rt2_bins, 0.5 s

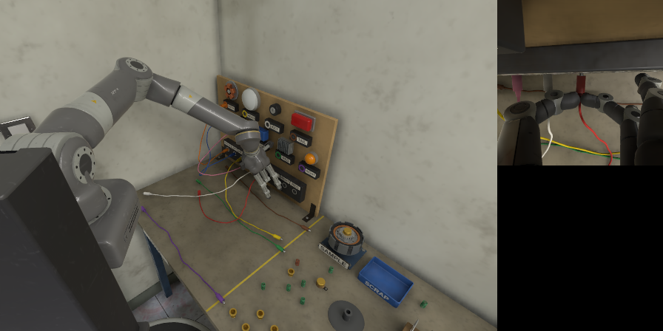R 547 -441 90, 29 -20 -94, -83 -54 -14, 0, tips 0 -13 158, 30 95 177, 0 11 161, -30 95 177. Base. Camera -367 -329 798, 82 -6 -58, -7 -100 0

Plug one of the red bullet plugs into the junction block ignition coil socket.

0 130 125 128 128 128 128 255 128 128 128 128 128 128 128 128 128 128 128 128 128 128 128
